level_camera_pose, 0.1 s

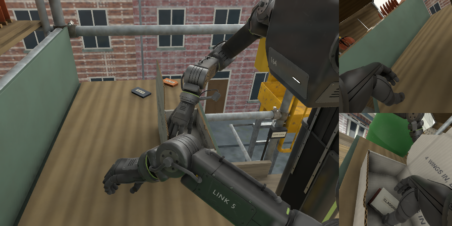R 54 505 612, 2 100 -6, -55 -4 -84, 62, tips 13 1 104, 17 75 105, 3 75 106, -11 76 102, -23 77 91. L -99 462 377, -20 98 6, 93 21 -29, 26, tips 13 -20 104, 18 -59 105, 3 -59 105, -10 -59 102, -23 -61 91. Base. Camera 559, 1 56 83, 100 -1 0
R513626403502600494445496416062t500500500i500500500m500500500r500500500l500500500 L475615344480598506593521471026t500500500i500500500m500500500r500500500l500500500 B500500500

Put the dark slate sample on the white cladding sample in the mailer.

R513613404502600494446496416060t500502500 Lm500501500l500501500
